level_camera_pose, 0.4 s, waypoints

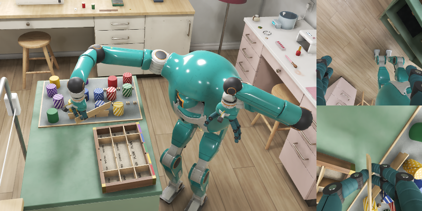R -310 1112 1263, -4 97 24, -69 -20 69, 0, tips 0 -7 144, 12 8 146, -12 7 146. L 328 995 1076, 0 100 1, -83 0 55, 126, tips 0 75 145, 12 -74 147, -12 -74 147. Base. Camera 1242, 4 63 78, 100 -6 0
R422778566496597524431480569000t500500500i500500500m500500500 L582749519500600501417500555126t500500500i500500500m500500500 B500500500

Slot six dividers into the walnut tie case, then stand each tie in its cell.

R452780537509597521467483593000t500527483i500477487m500478488
